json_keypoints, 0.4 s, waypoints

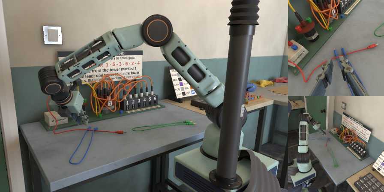R 456 351 72, 51 -50 -71, -70 -71 0, 21. Base. Camera -398 655 387, 79 -57 -23, -58 -81 2
{"arm": {"points": [395.5, 410.5, 156.6, 470.7, 365.8, 71.9, 442.0, 336.4, 71.9]}, "base": [0.0, 0.0, 0.000]}

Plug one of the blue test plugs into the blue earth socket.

{"arm": {"points": [435.5, 364.6, 137.1, 505.0, 328.5, 44.3, 480.5, 300.3, 44.5]}}
